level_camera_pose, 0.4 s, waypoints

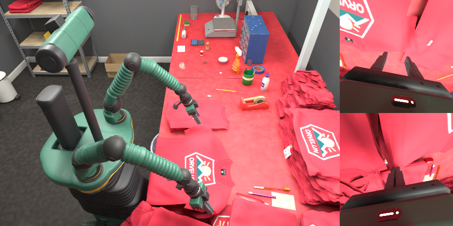R 128 1129 546, 46 88 -14, 28 0 96, 3. L 121 1094 1126, 41 91 1, -4 0 100, 55. Base. Camera 1275, -4 68 74, 100 5 0
R532782387546588486528500596003 L530773532541591501496500600055 B500500500

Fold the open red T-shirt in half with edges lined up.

R537766379552584485527500596003
